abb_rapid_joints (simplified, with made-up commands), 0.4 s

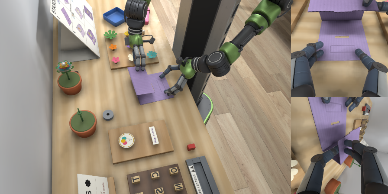R joints -15 -37 116 2 -63 -35, 319 -96 866, 59 56 -58, 31 50 80, 3, tips 0 -2 144, 12 19 146, -12 18 145. L joints -15 -32 98 64 -65 10, 290 26 820, 60 -50 -63, -69 -72 -8, 80, tips 0 49 145, 12 -48 147, -12 -48 146. Torso joints 736. Base. Camera 861 269 1564, -50 -30 -81, -55 83 4
T_ROB_R: MoveAbsJ [-15.1,-36.7,115.5,2.3,-63.3,-34.9], v10, fine, tool0;
T_ROB_R: g_MoveTo 3.2;
T_ROB_R: Set_thumb [0.0,-1.6,143.6];
T_ROB_R: Set_index [11.5,19.2,146.0];
T_ROB_R: Set_middle [-11.5,18.3,145.2];
T_ROB_L: MoveAbsJ [-14.6,-32.0,98.0,63.8,-64.9,10.4], v10, fine, tool0;
T_ROB_L: g_MoveTo 79.9;
T_ROB_L: Set_thumb [0.0,49.0,145.2];
T_ROB_L: Set_index [11.5,-47.7,147.0];
T_ROB_L: Set_middle [-11.5,-48.2,146.2];
Set_torso [736.4];
Set_base [0.0,0.0,0.0];

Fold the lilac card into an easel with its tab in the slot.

T_ROB_R: MoveAbsJ [-24.5,-37.6,114.5,-11.3,-57.1,-37.1], v150, fine, tool0;
T_ROB_R: g_MoveTo 0.0;
T_ROB_R: Set_thumb [0.0,3.8,141.0];
T_ROB_R: Set_index [11.5,13.2,144.1];
T_ROB_R: Set_middle [-11.5,15.6,144.5];
T_ROB_L: MoveAbsJ [-15.3,-31.6,96.8,63.5,-64.0,10.8], v20, fine, tool0;
T_ROB_L: g_MoveTo 84.1;
T_ROB_L: Set_thumb [0.0,53.3,145.9];
T_ROB_L: Set_index [11.5,-48.1,147.0];
T_ROB_L: Set_middle [-11.5,-48.1,147.0];
Set_torso [735.6];
